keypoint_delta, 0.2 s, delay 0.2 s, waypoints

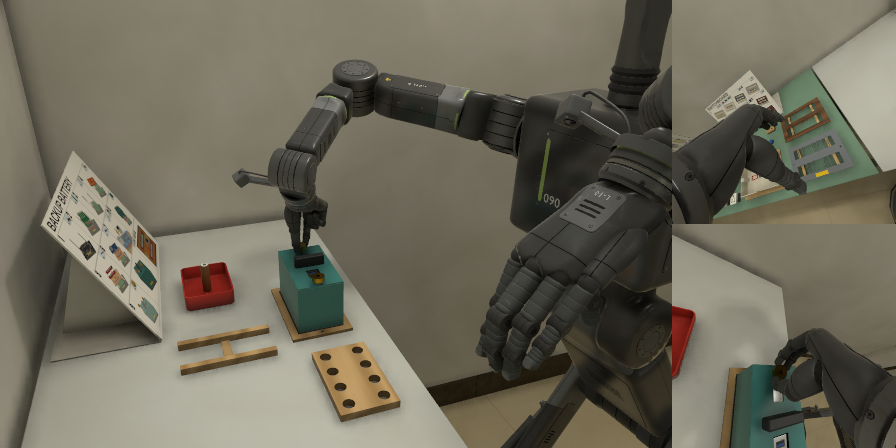R -77 505 996, -1 100 0, 15 0 99, 16, tips 16 28 124, 24 59 125, 6 60 125, -10 43 56, -22 41 51. L 183 288 394, 0 100 0, 91 0 42, 96, tips 15 12 123, 21 -106 124, 4 -106 125, -13 -107 122, -28 -104 102. Base. Camera 627, 0 42 91, 100 0 0

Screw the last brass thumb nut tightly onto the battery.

R499500500504500514499500485t500503499i499498499m500498499r500500500l501499501 L500500500500500500500499500 B500500500
